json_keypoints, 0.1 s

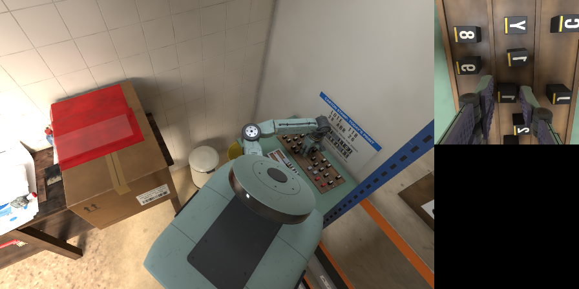R 737 -3 34, 0 0 -100, 89 -46 0, 30. Base. Camera -184 -56 1209, 45 35 -82, 62 -79 0
{"arm": {"points": [737.0, -3.4, 154.5, 715.3, 8.2, 34.5, 759.2, -14.8, 34.5]}, "base": [0.0, 0.0, 0.000]}

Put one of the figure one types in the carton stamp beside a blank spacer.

{"arm": {"points": [736.4, -4.0, 153.2, 720.5, 4.5, 33.2, 753.0, -12.5, 33.3]}}
